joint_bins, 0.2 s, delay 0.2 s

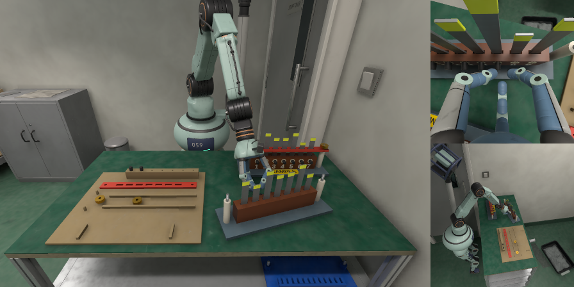R joints -20 30 115 29 -4 94, 546 201 78, 53 18 -83, -16 -94 -30, 19, tips 0 -19 146, 16 10 146, -14 8 145. Torso joints 313. Base. Camera 1039 66 493, -88 1 -47, 1 100 0

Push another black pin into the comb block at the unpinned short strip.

141 124 124 93 158 158 42 128 128 128 128 128 128 127 128 129 128 128 128 128
